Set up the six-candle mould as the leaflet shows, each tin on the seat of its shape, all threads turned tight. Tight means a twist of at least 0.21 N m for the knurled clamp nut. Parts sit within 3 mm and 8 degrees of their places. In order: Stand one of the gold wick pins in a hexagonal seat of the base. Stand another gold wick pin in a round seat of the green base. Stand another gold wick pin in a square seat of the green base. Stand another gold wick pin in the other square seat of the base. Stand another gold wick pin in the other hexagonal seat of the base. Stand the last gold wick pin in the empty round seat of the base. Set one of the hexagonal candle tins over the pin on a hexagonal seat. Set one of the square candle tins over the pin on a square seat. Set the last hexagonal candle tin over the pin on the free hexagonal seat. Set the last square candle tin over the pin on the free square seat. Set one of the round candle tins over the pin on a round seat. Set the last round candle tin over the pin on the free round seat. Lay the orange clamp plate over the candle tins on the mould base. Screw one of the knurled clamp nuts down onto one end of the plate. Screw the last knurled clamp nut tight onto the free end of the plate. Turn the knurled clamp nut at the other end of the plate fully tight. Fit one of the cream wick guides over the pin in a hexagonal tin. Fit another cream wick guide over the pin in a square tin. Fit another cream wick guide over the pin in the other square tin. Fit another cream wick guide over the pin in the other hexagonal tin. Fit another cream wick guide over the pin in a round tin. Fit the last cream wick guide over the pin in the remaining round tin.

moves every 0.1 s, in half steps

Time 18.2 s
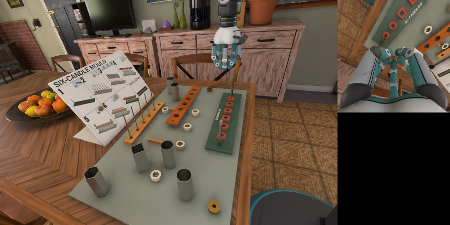C534 R546559426500600501420500560018t500483647i517495647m510514647r490513647l484495647e588423370

R401502493498482499500
R399510493497482501500
R400512491499482502500
R400510491501482503500
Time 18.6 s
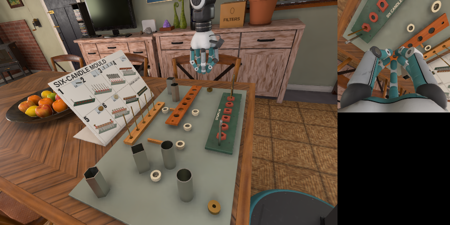C534 R526561424501600500413501550018t500483647i517495647m510514647r490513647l484495647e577429371

R400510491501482503500
R402510492499482502500
R402510492500482500500
R402510492502482501500
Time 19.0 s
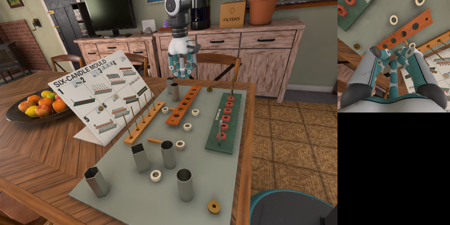C534 R504563422501600500407501538018t500483647i517495647m510514647r490513647l484495647e566437372

R402510492501482503500
R401510493499482502500
R401510493499480502500
R402510492501482503500
